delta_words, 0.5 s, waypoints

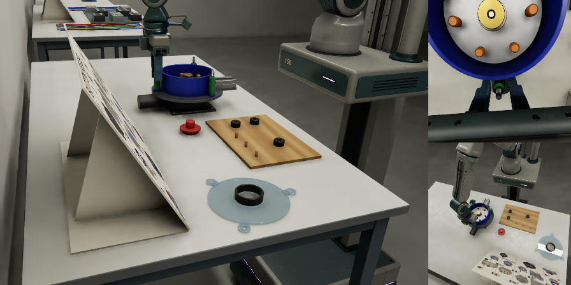R -152 328 1151, 0 100 0, 36 0 -93, 27. Base. Camera 431, 2 42 91, 100 -4 0

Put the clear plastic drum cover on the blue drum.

R up 23 near 2 B500500500
